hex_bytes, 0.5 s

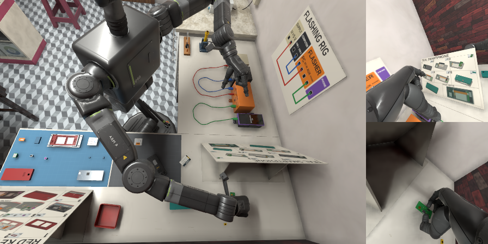R 298 801 -9, -1 100 0, 100 1 1, 9, tips 18 30 107, 18 63 108, 6 44 65, -10 41 58, -22 41 52. L 274 559 424, 8 85 -52, -63 45 63, 72, tips 15 12 123, 16 -105 124, 6 -43 75, -10 -40 66, -21 -39 60. Base. Camera 825, 8 90 42, 100 -9 0

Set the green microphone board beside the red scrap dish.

7B545D74D7E17FC925FFF800800800800800800800800800800800800800800800806800800800800800410800800800800800800800800800800800800800800800800800800
